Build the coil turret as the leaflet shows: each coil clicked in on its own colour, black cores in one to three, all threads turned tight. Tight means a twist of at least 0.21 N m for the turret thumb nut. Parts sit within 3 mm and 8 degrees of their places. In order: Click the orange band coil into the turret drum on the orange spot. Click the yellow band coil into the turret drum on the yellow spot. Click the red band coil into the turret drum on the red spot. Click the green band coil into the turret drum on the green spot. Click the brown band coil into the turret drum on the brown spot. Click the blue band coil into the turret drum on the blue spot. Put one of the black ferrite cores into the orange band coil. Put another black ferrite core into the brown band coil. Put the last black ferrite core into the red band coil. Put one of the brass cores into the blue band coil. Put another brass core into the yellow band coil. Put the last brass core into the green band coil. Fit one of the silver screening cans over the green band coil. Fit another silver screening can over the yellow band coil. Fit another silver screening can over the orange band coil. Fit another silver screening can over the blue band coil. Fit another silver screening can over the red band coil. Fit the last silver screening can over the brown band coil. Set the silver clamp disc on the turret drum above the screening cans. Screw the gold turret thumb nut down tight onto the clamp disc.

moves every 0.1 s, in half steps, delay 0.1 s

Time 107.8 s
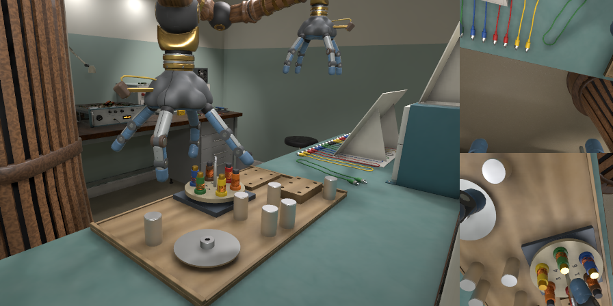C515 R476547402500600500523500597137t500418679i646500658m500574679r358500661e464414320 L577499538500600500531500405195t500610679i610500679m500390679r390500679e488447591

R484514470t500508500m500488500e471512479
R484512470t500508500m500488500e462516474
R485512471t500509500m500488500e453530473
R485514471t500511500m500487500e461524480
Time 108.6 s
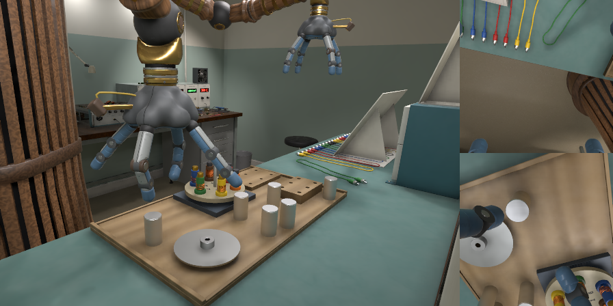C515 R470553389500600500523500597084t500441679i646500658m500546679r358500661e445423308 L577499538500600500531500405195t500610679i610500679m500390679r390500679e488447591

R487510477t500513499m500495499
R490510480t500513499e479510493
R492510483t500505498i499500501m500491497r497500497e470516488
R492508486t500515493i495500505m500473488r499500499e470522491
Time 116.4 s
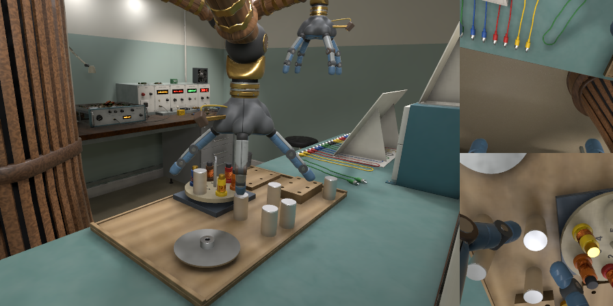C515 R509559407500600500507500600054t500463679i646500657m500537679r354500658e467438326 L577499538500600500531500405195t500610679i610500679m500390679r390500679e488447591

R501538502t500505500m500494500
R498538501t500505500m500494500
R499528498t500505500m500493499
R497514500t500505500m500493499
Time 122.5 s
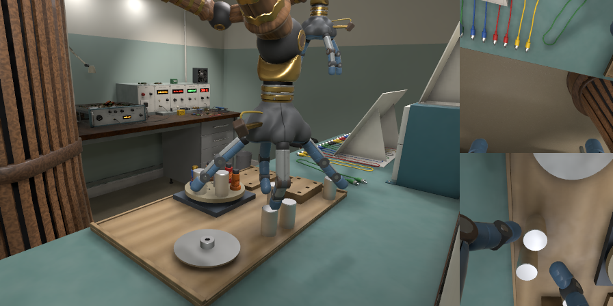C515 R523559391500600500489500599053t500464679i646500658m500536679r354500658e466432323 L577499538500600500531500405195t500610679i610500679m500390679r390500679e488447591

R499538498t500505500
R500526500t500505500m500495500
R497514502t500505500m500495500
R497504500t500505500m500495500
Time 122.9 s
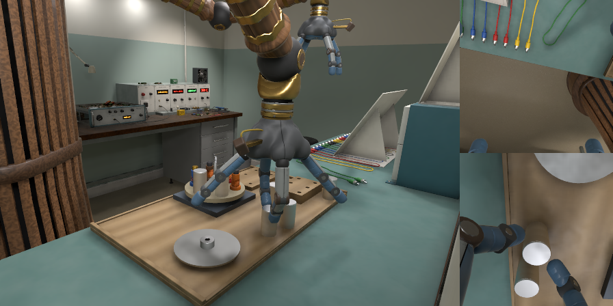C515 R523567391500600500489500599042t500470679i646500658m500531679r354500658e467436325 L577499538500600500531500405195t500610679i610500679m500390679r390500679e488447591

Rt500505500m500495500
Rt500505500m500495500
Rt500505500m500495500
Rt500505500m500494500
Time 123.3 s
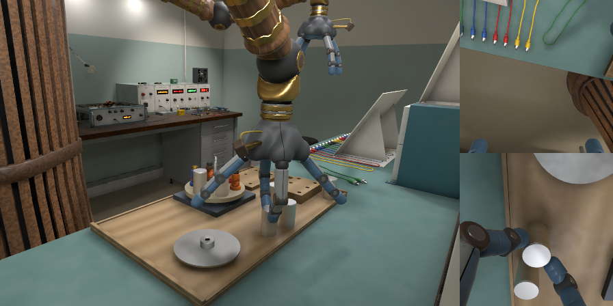C515 R523567391500600500489500599032t500475679i646500658m500526679r354500658e467437325 L577499538500600500531500405195t500610679i610500679m500390679r390500679e488447591

Rt500502499m500496498
R497492500t500505497i495500504m500491495r503500502
R497482502t500508494i492500506m500487492r507500506
R493472513500494500500i492500506r508500507
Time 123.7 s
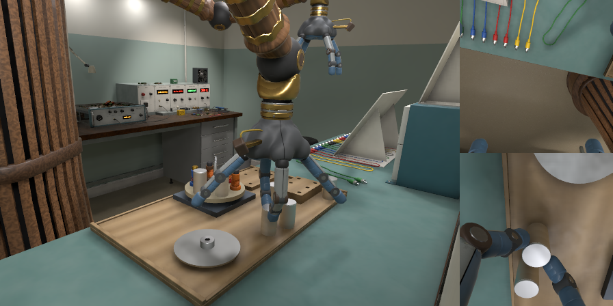C515 R523566391500600500489500599028t500476679i643500659m500524679r356500659e467436325 L577499538500600500531500405195t500610679i610500679m500390679r390500679e488447591

R487466525500486500500t500509495i492500506m500488494r508500506
R480460543500478500500t500509496i492500506r508500506
R475454555500472500500i492500505r508500506
R471452563500468500500i492500505r508500505e531468524
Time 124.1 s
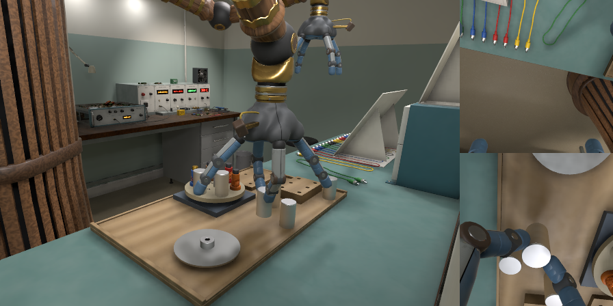C515 R520558398500600500476500597027t500477678i634500667m500524678r366500667e468432325 L577499538500600500531500405195t500610679i610500679m500390679r390500679e488447591

R469454567500466500500i492500505r508500505e535468529
R469458567501464502500i493500504r505500503e535474531
R469460567501464502500i493500504r506500503e533480533
R469462567500466500500i493500504r506500503e534478534
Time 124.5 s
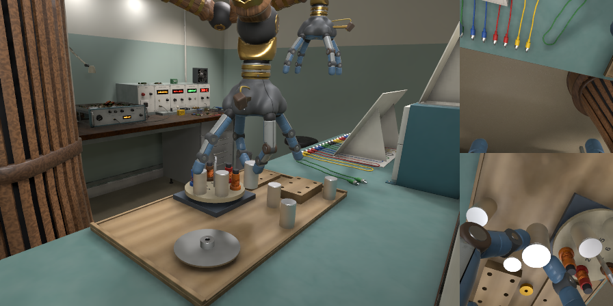C515 R514548412500600500451500587027t500477679i625500672m500524678r373500672e475425330 L577499538500600500531500405195t500610679i610500679m500390679r390500679e488447591

R469468565500468500500
R473476557501470502500i494500503r505500502
R476486547501474502500r505500502
R483498531500484500500
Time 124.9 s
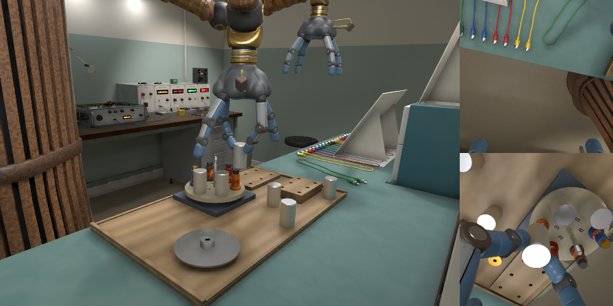C515 R508542426500600500432500573027t500477679i618500676m500524678r380500675e481421338 L577499538500600500531500405195t500610679i610500679m500390679r390500679e488447591

R491508517500492500500m499488495r503500501
hold
hold
hold
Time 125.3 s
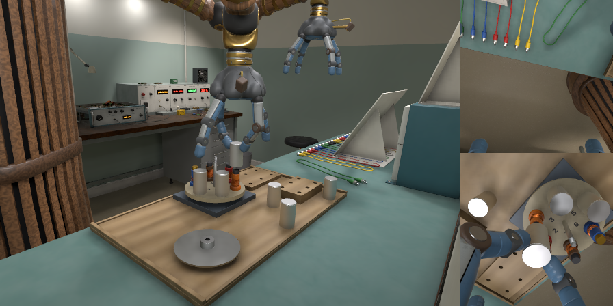C515 R506543430500600500428500569027t500477678i616500676m500524679r384500677e484422341 L577499538500600500531500405195t500610679i610500679m500390679r390500679e488447591

hold
R496506498
R496516495
R498532497
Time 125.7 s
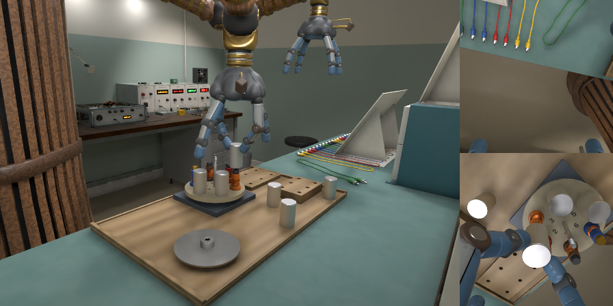C515 R506545429500600500428500569027t500477678i616500676m500524679r384500677e484422341 L577499538500600500531500405195t500610679i610500679m500390679r390500679e488447591

R499542498
R497546500e507530515
R499540498
R497530500
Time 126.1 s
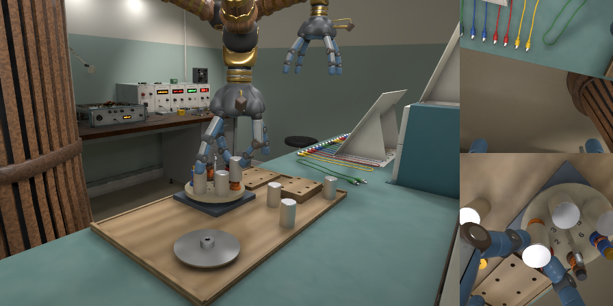C515 R506553429500600500428500569027t500477678i616500676m500524679r384500677e484428343 L577499538500600500531500405195t500610679i610500679m500390679r390500679e488447591

R497520500
R496512498
R496508498
R497504500
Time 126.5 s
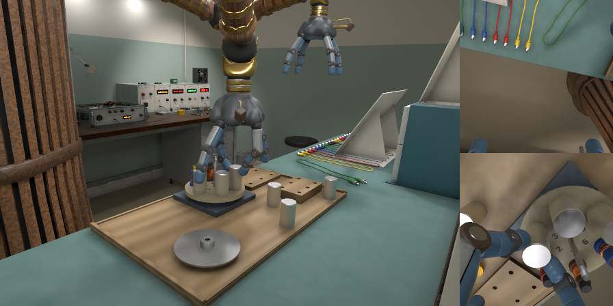C515 R506558429500600500428500569027t500477678i616500676m500524679r384500677e484432343 L577499538500600500531500405195t500610679i610500679m500390679r390500679e488447591

hold
hold
hold
Rt500504498m500493497
R499496498t500499500m500499500
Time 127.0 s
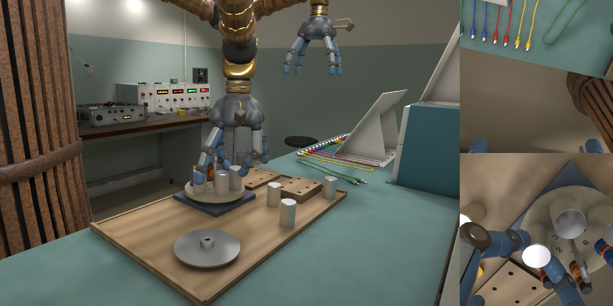C515 R506559429500600500428500569027t500477678i616500676m500524679r384500677e484432344 L577499538500600500531500405195t500610679i610500679m500390679r390500679e488447591

R499492498m500501500
R499486498t500499500m500502500
R501476494500502500500t500498500m500502500
R505466491500508500500t500497500m500503500
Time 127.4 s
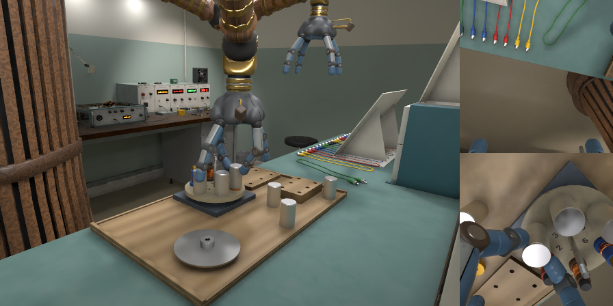C515 R507556429500600500428500569031t500475679i616500676m500526680r384500677e484431343 L577499538500600500531500405195t500610679i610500679m500390679r390500679e488447591

R517468479500518500500t500492500i512500494m500508500r487500494
R527476466500526500500t500490500i517500491m500510500r483500491
R534488459500532500500i517500490r483500490
R537496456500536500500i516500489m500505500r484500489e484500480
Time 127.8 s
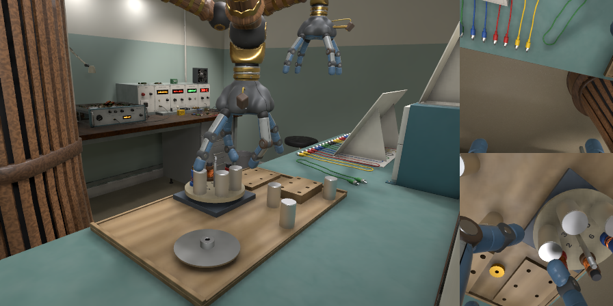C515 R511551424500600500440500580048t500466679i628500671m500534679r372500671e482427339 L577499538500600500531500405195t500610679i610500679m500390679r390500679e488447591

R538504455500538500500t500498500i514500490r486500489e487508487
R538508458500538500500r489500492e486512485
R538512458500536500500i506500495r493500495e487514487
R538514458499536498500i502500498
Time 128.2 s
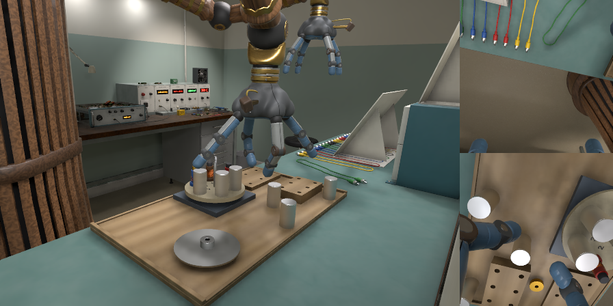C515 R520552414500600500465500594054t500463679i644500659m500537679r356500659e478428335 L577499538500600500531500405195t500610679i610500679m500390679r390500679e488447591

R538514455499536498500
R537516456500536497500i504500496
R533518461502534499500
R529518465500530500500
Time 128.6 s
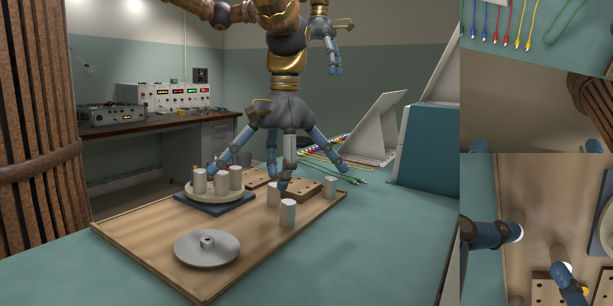C515 R529556405500600500492500600054t500463679i643500661m500537679r354500658e475432332 L577499538500600500531500405195t500610679i610500679m500390679r390500679e488447592

R520514474499520498500
R510510487499512498500
R504504495
hold
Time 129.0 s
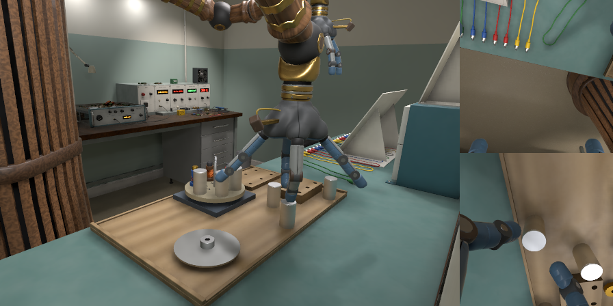C515 R533559400500600500506500600054t500463679i643500660m500537679r354500658e473436331 L577499538500600500531500405195t500610679i610500679m500390679r390500679e488447592

hold
hold
R500518500t500505500i503500497m500494500e511508514
R502534499e508524517
R500536500t500505500m500494500e504530515
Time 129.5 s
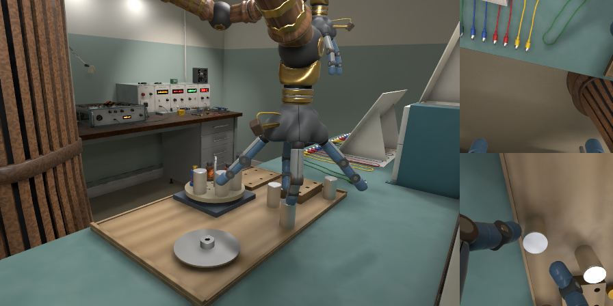C515 R534562400500600500506500600050t500465679i643500661m500535680r354500658e474436332 L577499538500600500531500405195t500610679i610500679m500390679r390500679e488447592

R497528500t500505500m500493499e505522513
R497516500t500505500m500494499
Rt500505500m500494500
Rt500505500m500495500
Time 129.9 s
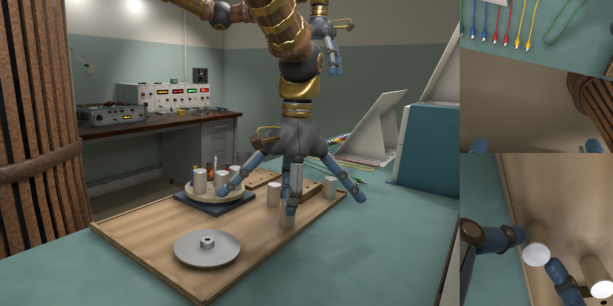C515 R534567400500600500506500600036t500472679i642500661m500527679r354500658e474441334 L577499538500600500531500405195t500610679i610500679m500390679r390500679e488447591

Rt500505500m500495500
Rt500505500m500494500
Rt500502499m500497499
Rt500504497i502500498m500492496r503500502
R497492500t500507496i498500502m500488493r507500506
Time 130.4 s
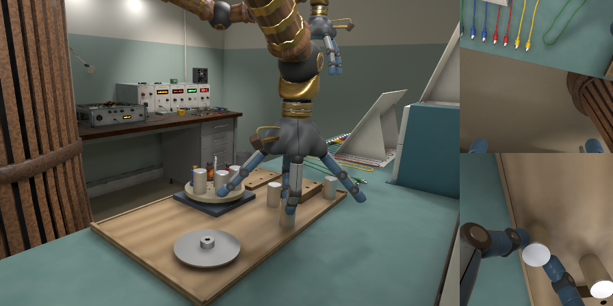C515 R534567400500600500506500600029t500476680i642500661m500524680r354500658e474441334 L577499538500600500531500405195t500610679i610500679m500390679r390500679e488447591

R496482498t500508495i494500505m500488493r508500506
R486472495500506500500t500509496i492500506m500488494r508500506
R471466495500512500500i492500506r508500506
R451460493500520500500i494500504r508500505
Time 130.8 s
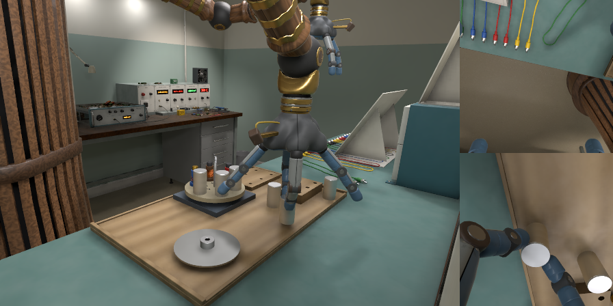C515 R533564399500600500508500600027t500476678i637500666m500522678r363500664e473439332 L577499538500600500531500405195t500610679i610500679m500390679r390500679e488447591

R431458493500528500500i495500504r508500505e469478463
R425460498500532500500i495500503r508500505e467480465
R426464502501534502500i495500503r508500505e471488472
R431466509501534502500r508500505e472496477
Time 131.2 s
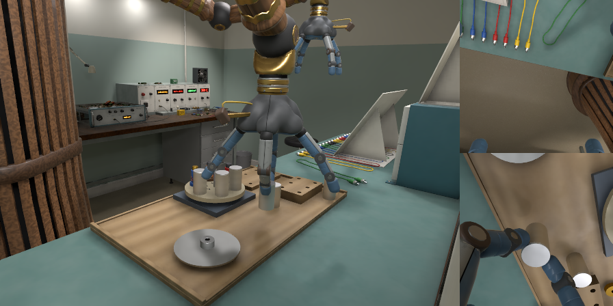C515 R520555398501600500527500596027t500476679i630500671m500523679r372500670e466434324 L577499538500600500531500405195t500610679i610500679m500390679r390500679e488447592

R434468516501534502500i496500502r509500504
R436470522498534501500
R438474525498534501500i496500502r506500503
R443474531501536502500i496500502
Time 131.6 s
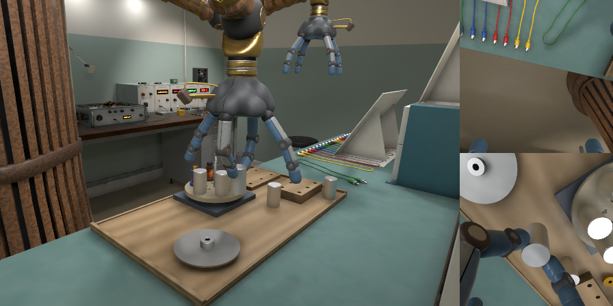C515 R505548401501600500552500586027t500476679i624500673m500523679r382500676e459433318 L577499538500600500531500405195t500610679i610500679m500390679r390500679e488447591

R447476536501536502500e497518502
R448478541500534503500i496500502
R452478545498534501500
R457480552500534500500
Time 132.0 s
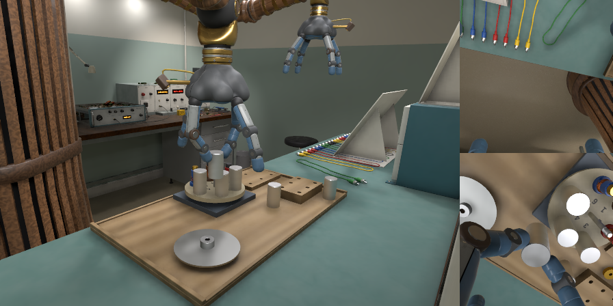C515 R494543409500600500573500568027t500476679i620500675m500523679r384500677e457437318 L577499538500600500531500405195t500610679i610500679m500390679r390500679e488447591

R459484558500534500500
R462488562500534500500
R468494566500534500500e532546541
R475504565500530500500
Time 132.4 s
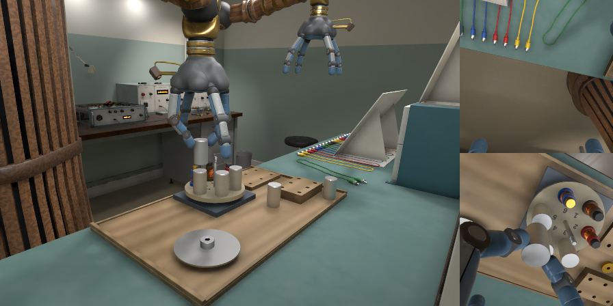C515 R485539421500600500588500547027t500476679i619500676m500523679r385500677e460446323 L577499538500600500531500405195t500610679i610500679m500390679r390500679e488447591

R480514559501524502500
R488520540501516502500
R494520518
R497512502
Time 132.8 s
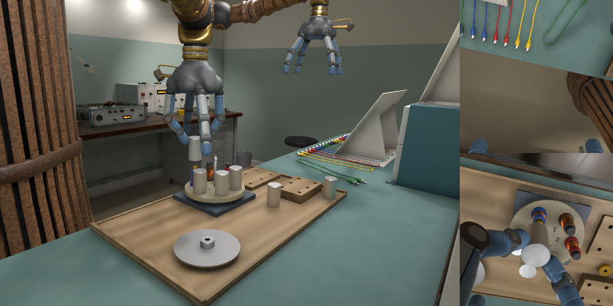C515 R481542434500600500596501529027t500476679i619500676m500523679r385500677e466456332 L577499538500600500531500405195t500610679i610500679m500390679r390500679e488447591

hold
hold
R497498500
R498500501
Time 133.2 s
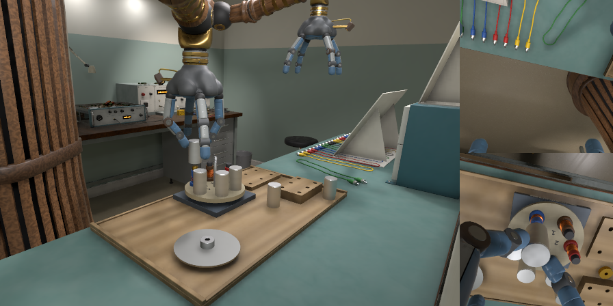C515 R481543434500600500596500529027t500476679i619500676m500523679r385500677e466458333 L577499538500600500531500405195t500610679i610500679m500390679r390500679e488447591

R498506501
R496516501
R496530501
R497542500
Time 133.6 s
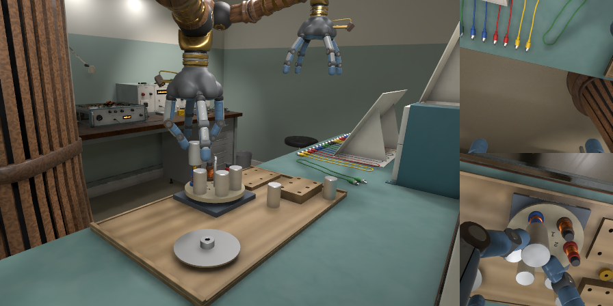C515 R481545434499600500596501529027t500476679i619500676m500523679r385500677e465459333 L577499538500600500531500405195t500610679i610500679m500390679r390500679e488447591

R499546498e498514507
R499542498
R499530498
R497520500
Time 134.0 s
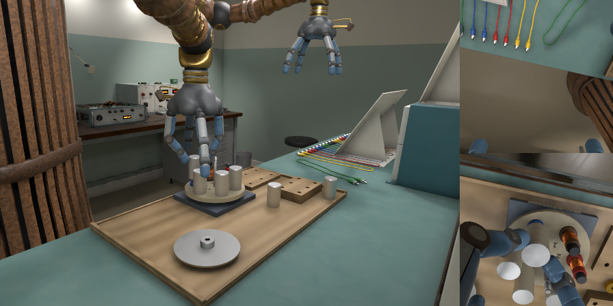C515 R481555434499600500596501529027t500476679i619500676m500523679r385500677e464462334 L577499538500600500531500405195t500610679i610500679m500390679r390500679e488447591

R497512500
R497508500
hold
R497500500500502500500
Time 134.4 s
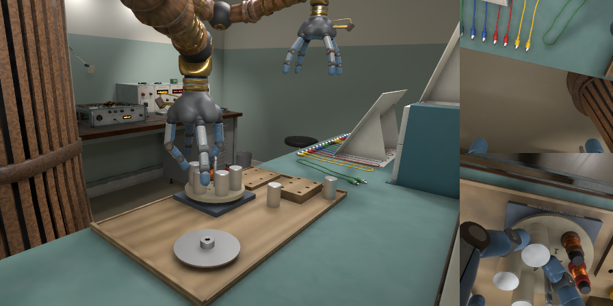C515 R481558434500600500596501529027t500476679i619500676m500523679r385500677e464464335 L577499538500600500531500405195t500610679i610500679m500390679r390500679e488447591

hold
hold
R497498500t500507497i499500500m501491496
R497496500t500502499m500497499
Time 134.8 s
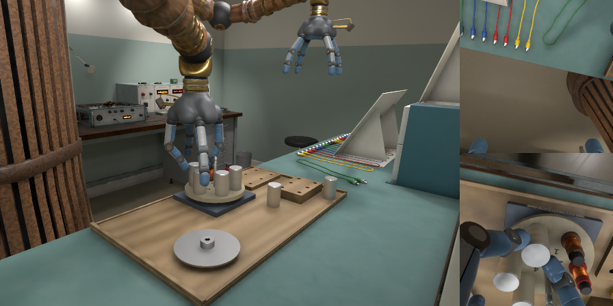C515 R481559435499600500596501528027t500476679i619500676m500523679r385500677e463464335 L577499538500600500531500405195t500610679i610500679m500390679r390500679e488447591

R499492498t500499500i501500500m500501500
R499486498t500499500i501500500m500501500
R500476500t500498500m500502500
R504466502t500498499m500502499
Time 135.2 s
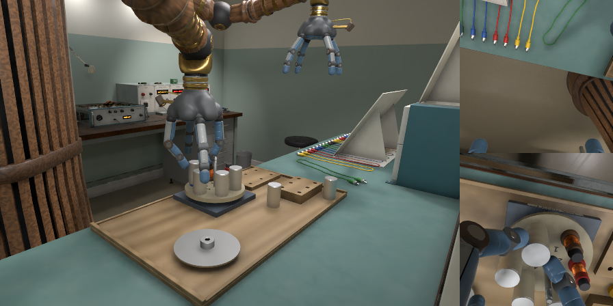C515 R481556434499600500596501528031t500474679i619500676m500525679r385500677e464464335 L577499538500600500531500405195t500610679i610500679m500390679r390500679e488447591

R521456507t500494499i505500497m500506499r494500497
R540450512t500489500i514500491m500511500r483500491e531472514
R562456515t500491500i516500490r483500491e538470519
R580470511i516500489r484500490e536474523
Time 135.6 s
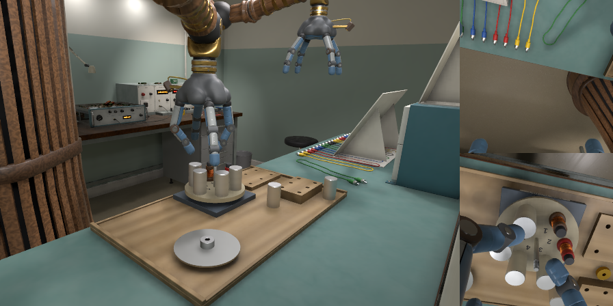C515 R488547437500600500596501528046t500466679i627500672m500531679r375500673e467460335 L577499538500600500531500405195t500610679i610500679m500390679r390500679e488447591

R591486503t500499500i514500490r486500490e530480522
R593498493i511500491m500502500r488500491e524486517
R591510480r490500492e517490512
R588516470500500497500i504500497e510496510
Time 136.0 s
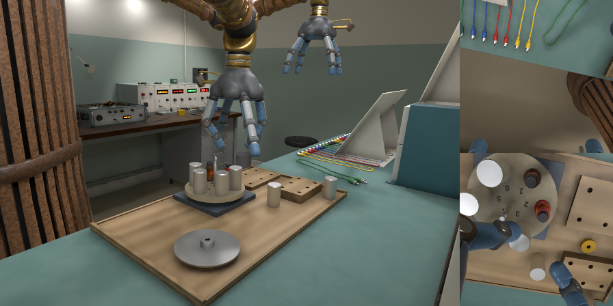C515 R508545437499600500596501528053t500463679i643500660m500536679r358500661e474455340 L577499538500600500531500405195t500610679i610500679m500390679r390500679e488447591

R582526462e505498506
R572534456e501504504
R554542458e498510504
R536546465
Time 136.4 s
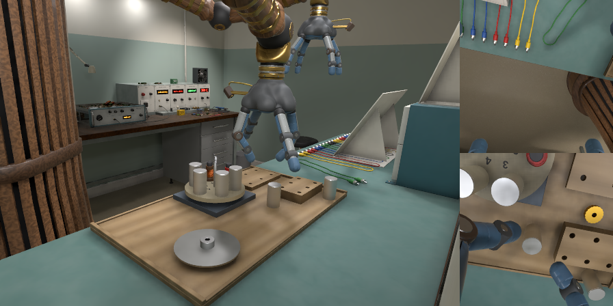C515 R526551428499600500596501528054t500464679i646500658m500537679r354500658e475454341 L577499538500600500531500405195t500610679i610500679m500390679r390500679e488447591

R517538479
R505524491
R499510498
R497502500
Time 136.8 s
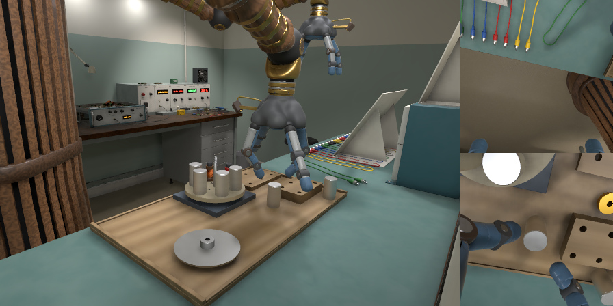C515 R530559425499600500596501528054t500464679i646500658m500537679r354500658e474457342 L577499538500600500531500405195t500610679i610500679m500390679r390500679e488447592

hold
hold
R499518496t500504500m500494500
R501536494
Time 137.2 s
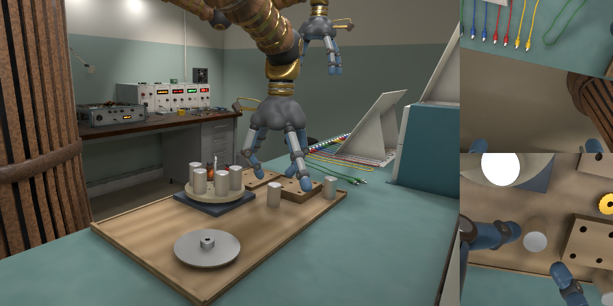C515 R530559425500600500596500528054t500464679i646500658m500537679r354500658e474458342 L577499538500600500531500405195t500610679i610500679m500390679r390500679e488447591

R499538496t500505500
R499528498t500505500m500494499
R497514500m500494500e505506509
R497504500t500505500e506498505
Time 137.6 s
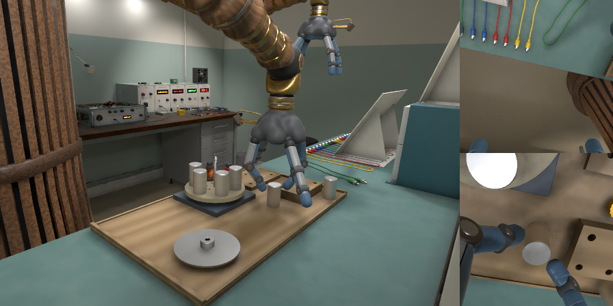C515 R530567424500600500596501528040t500470679i646500658m500530679r354500658e473462343 L577499538500600500531500405195t500610679i610500679m500390679r390500679e488447591

Rt500505500m500495500
Rm500494500
Rt500505500m500494500
Rt500502500m500499500
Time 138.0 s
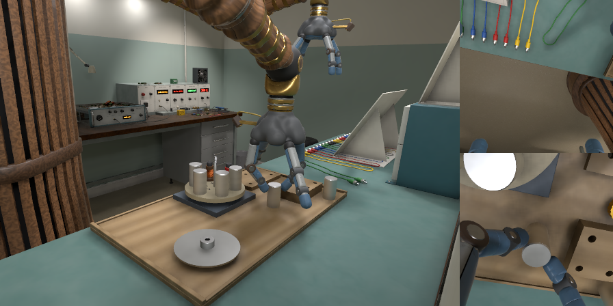C515 R530567424500600500596500528030t500475679i646500658m500524679r354500658e474461344 L577499538500600500531500405195t500610679i610500679m500390679r390500679e488447591

R497496500t500503498m500496497
R497490500t500506496i496500503m500491494r503500503
R497484500t500508496i492500506m500487493r508500507
R495476509i492500506r509500508
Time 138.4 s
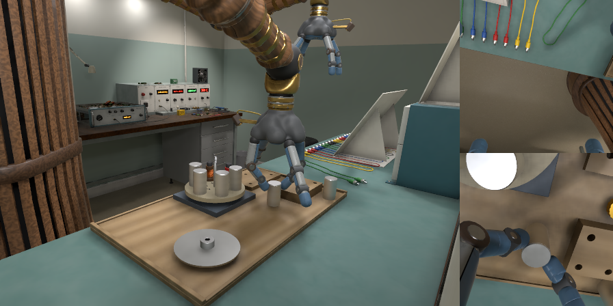C515 R530566424500600500596500528028t500476678i644500660m500523678r355500659e474461343 L577499538500600500531500405195t500610679i610500679m500390679r390500679e488447591

R490466526i492500506m500489495r509500507
R480456543i492500506r509500507
R469450555i492500505r508500505e523486520
R454446558i492500505m501489495r507500505e522484518
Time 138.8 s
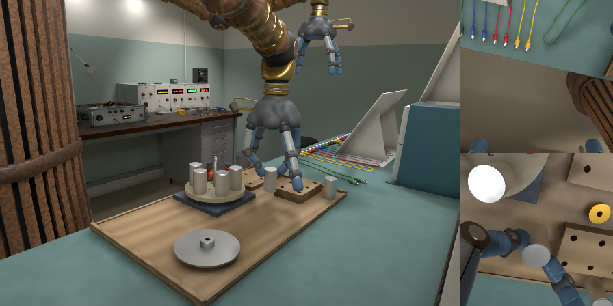C515 R527558431500600500596500528027t500476679i634500667m499523678r366500668e475459344 L577499538500600500531500405195t500610679i610500679m500390679r390500679e488447591

R442442553t500507496i492500505e515486513
R431444539i492500505r505500503e507488502
R423452525i491500505r501500501e501492494
R426466509i491500504e493498488
